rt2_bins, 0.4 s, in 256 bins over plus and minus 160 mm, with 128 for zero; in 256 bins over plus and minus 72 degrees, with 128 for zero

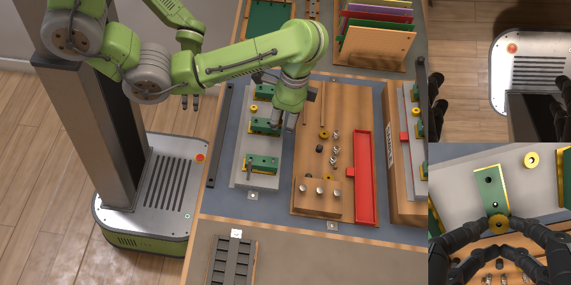R 417 -132 893, 0 0 -100, 20 98 1, 19, tips 18 -18 147, 18 17 147, -18 6 143, -18 -6 143. L 126 179 602, 0 0 -100, 0 -100 0, 126, tips 18 74 147, 18 -74 147, -18 -74 147, -18 74 147. Base. Camera 357 -750 1692, -10 55 -83, 99 17 -1

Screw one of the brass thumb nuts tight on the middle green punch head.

0 121 119 128 128 128 47 246 129 125 129 128 133 130 128 132 130 128 124 131 128 128 128 128 128 128 0 128 128 128 128 128 128 128 128 128 128 128 128 128 128 128
